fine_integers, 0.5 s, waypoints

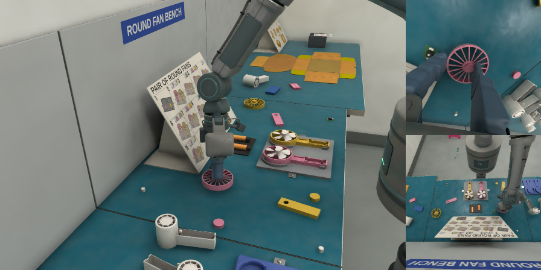R 572 245 41, -11 19 -98, -50 84 22, 52. Base. Camera 203 977 594, 43 -77 -46, -88 -48 -3
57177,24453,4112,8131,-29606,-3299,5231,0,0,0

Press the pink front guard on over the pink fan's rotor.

52734,16767,8631,11427,-28227,-3137,4459,1,15,1
